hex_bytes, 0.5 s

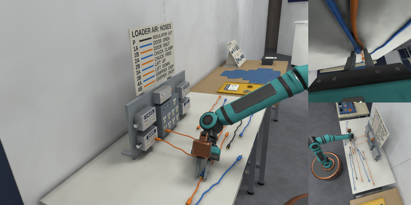R 140 634 785, -32 71 -63, 89 0 -45, 24. Camera 650, -3 36 93, 100 8 0

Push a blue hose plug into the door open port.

8C07FF747800800800C7C
